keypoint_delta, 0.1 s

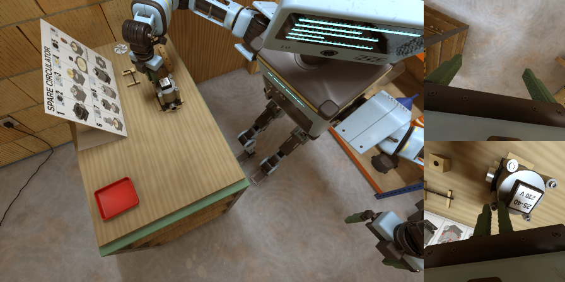R -215 689 582, 1 100 0, 87 -1 -49, 13. L 420 606 2, 0 100 0, 59 0 -81, 110. Base. Camera 838, 2 91 41, 100 -3 0

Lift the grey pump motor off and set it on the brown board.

R500491500 B500500500
